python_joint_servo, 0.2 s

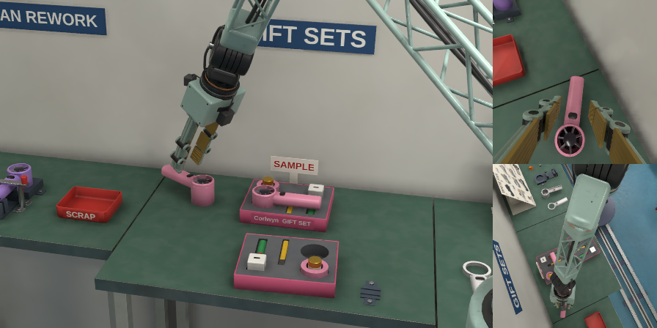R joints 47 56 88 -146 -13 132, 758 -711 103, 38 -22 -90, -51 -86 0, 55. Torso joints 191. Base. Camera 283 893 890, 18 -88 -43, -98 -20 1
arm.servo_j([0.815, 0.980, 1.539, -2.545, -0.223, 2.300])
arm.gripper.move(0.055)
torso.move(0.191)
base.move(0.000, 0.000, 0.000)

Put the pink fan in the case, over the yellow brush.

arm.servo_j([0.814, 0.980, 1.543, -2.529, -0.215, 2.285])
